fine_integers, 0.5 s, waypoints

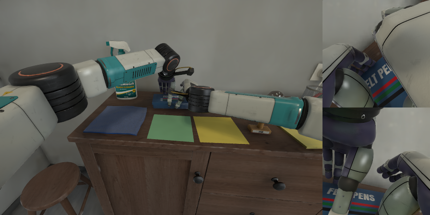R 783 -23 51, 60 34 -72, 80 -25 55, 93, tips 14 -14 121, 21 103 119, 4 105 123, -13 105 119, -28 102 98. L 783 22 34, 0 0 -100, -100 -1 0, 90, tips 16 4 123, 21 -102 120, 3 -100 123, -13 -100 120, -28 -93 102. Camera 208 9 298, 87 8 -48, 9 -100 0
78269,-2291,5121,21049,18202,10922,9310,1369,-1446,12087,2127,10345,11904,395,10511,12289,-1255,10542,11944,-2837,10152,9841,78324,2195,3355,-22264,22148,-32,8999,1585,419,12296,2082,-10163,11964,350,-9997,12268,-1292,-9983,11957,-2831,-9287,10248

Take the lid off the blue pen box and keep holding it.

77855,-2374,4617,21013,18034,11005,8456,1663,-441,12305,2128,10337,11907,393,10506,12291,-1256,10535,11947,-2837,10148,9843,78156,1941,4424,-22204,22225,6,7540,1495,-1683,12395,2098,-8909,12309,455,-8730,12337,-1244,-9703,12034,-2830,-9341,10260
